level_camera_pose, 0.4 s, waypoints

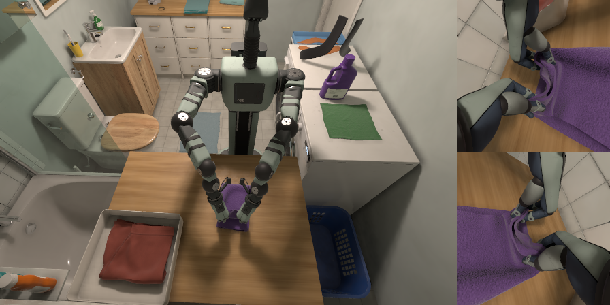R -28 948 336, -7 99 13, 45 14 -88, 0, tips 16 35 105, 17 49 105, 5 46 106, -10 40 102. L 64 947 329, 8 99 11, 60 -14 79, 0, tips 16 -35 106, 19 -47 107, 3 -42 106, -11 -38 102. Base. Camera 1821, 0 81 58, 100 0 0
R493737334493599513545514412000t500500500i500500500m500500500r500500500 L516737332508599511560486579000t500500500i500500500m500500500r500500500 B500500500

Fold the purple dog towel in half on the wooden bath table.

R493736334492599513545515412000t505543469i499474485m499484491 L517736332508599511560486579000t505452467i496531483m501514491
